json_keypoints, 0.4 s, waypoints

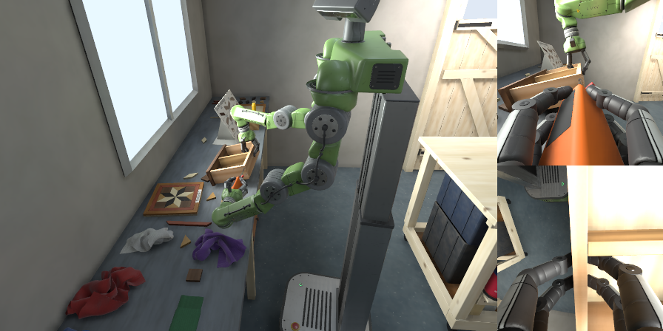R 479 -422 928, -27 -2 -96, 96 4 -27, 6, tips 18 -11 145, 18 12 145, -18 12 146, -18 -11 145. L 471 -105 942, 4 -100 2, -100 -4 2, 15, tips 21 14 144, 18 -17 145, -18 -19 145, -18 19 145. Base. Camera 91 997 1729, 24 -82 -51, -97 -26 -5
{"right": {"points": [511.3, -419.5, 1043.9, 466.1, -423.0, 932.0, 491.5, -422.0, 924.9], "thumb": [17.7, -10.5, 144.9], "index": [18.4, 11.8, 145.1], "middle": [-18.4, 11.8, 146.0], "ring": [-18.4, -10.6, 145.4]}, "left": {"points": [466.6, 15.3, 940.1, 453.3, -105.2, 942.7, 488.7, -104.0, 942.0], "thumb": [20.8, 14.3, 143.7], "index": [18.4, -17.1, 144.8], "middle": [-18.4, -18.5, 145.3], "ring": [-18.4, 18.5, 145.2]}, "base": [0.0, 0.0, 0.000]}

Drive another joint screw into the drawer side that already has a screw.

{"right": {"points": [511.1, -415.3, 1044.8, 469.3, -417.7, 931.9, 488.5, -416.9, 926.5], "thumb": [18.1, 23.5, 121.0], "index": [18.4, -34.9, 107.4], "middle": [-18.4, -37.4, 104.9], "ring": [-18.4, 36.2, 106.4]}, "left": {"points": [466.3, 12.0, 942.3, 459.5, -108.2, 944.2, 480.3, -107.6, 944.3], "thumb": [18.7, -16.3, 124.6], "index": [17.4, 28.0, 112.0], "middle": [-19.4, 28.1, 111.4], "ring": [-19.4, -28.5, 111.3]}, "base": [-0.1, 0.0, 0.000]}
